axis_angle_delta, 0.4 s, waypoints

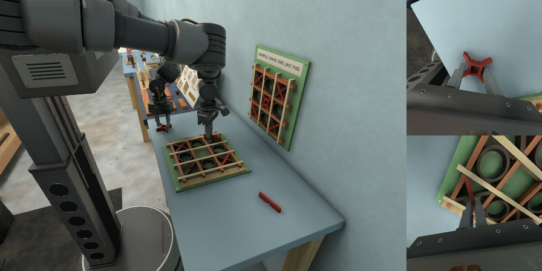R 466 62 54, 1 -1 -100, -57 -82 1, 7. L 264 234 31, -1 0 -100, 94 -35 -1, 42. Base. Camera 335 -702 563, 11 83 -55, 99 -16 -3

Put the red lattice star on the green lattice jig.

right position: 0.0 0.0 -1.8; rotation: 0.62 -0.74 -0.28 0.8; gripper: 0.0
left position: 0.0 -0.1 -1.1; rotation: -0.66 -0.76 0.00 0.6; gripper: 1.9
base: 0.0 0.0 0.0
